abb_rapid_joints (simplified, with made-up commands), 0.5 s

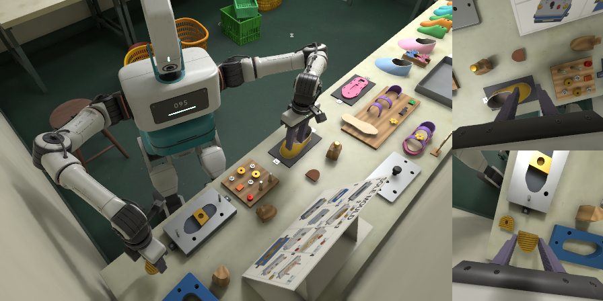R joints 119 30 -123 70 -61 84 -89, 563 -245 72, 0 0 -100, 87 49 0, 57. L joints 115 69 -91 113 107 -107 -121, 380 330 119, 0 0 -100, 23 -97 0, 44. Torso joints 206. Base. Camera 944 -150 954, -59 23 -77, 40 92 -4
T_ROB_R: MoveAbsJ [118.7,30.2,-122.8,69.6,-60.8,83.9,-88.6], v10, fine, tool0;
T_ROB_R: g_MoveTo 56.6;
T_ROB_L: MoveAbsJ [115.4,68.9,-91.5,112.6,107.5,-106.7,-120.5], v10, fine, tool0;
T_ROB_L: g_MoveTo 44.3;
Set_torso [206.2];
Set_base [0.0,0.0,0.0];

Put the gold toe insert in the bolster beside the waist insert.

T_ROB_R: MoveAbsJ [126.3,24.2,-119.0,82.1,-55.8,84.3,-65.2], v300, fine, tool0;
T_ROB_R: g_MoveTo 50.7;
T_ROB_L: MoveAbsJ [115.4,68.9,-91.5,112.6,107.5,-106.8,-120.5], v10, fine, tool0;
Set_base [-0.1,0.0,0.0];
